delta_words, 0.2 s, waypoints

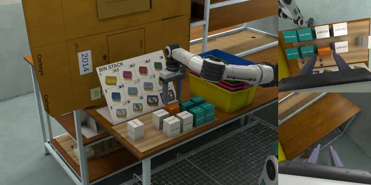R 1085 661 1854, -12 89 44, 97 20 -13, 38. L 148 849 1576, 0 100 -1, -81 0 -58, 71. Base. Camera 1869, -1 45 89, 100 2 0

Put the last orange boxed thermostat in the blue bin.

R right 0 L right 1 down 12 tipaway 0
